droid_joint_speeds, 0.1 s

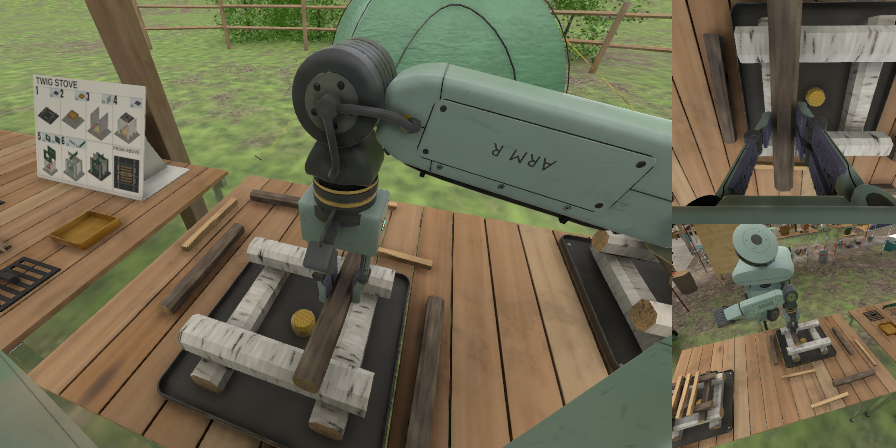R joints 44 116 -51 130 -45 99 -92, 443 152 150, 0 0 -100, -18 98 0, 27. Torso joints 519. Base. Camera 230 42 458, 67 38 -64, 49 -87 0

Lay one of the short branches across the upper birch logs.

[0.00, -0.01, 0.00, 0.02, 0.00, -0.01, -0.01, 0.85, 0.000, 0.000, 0.000, 0.00]
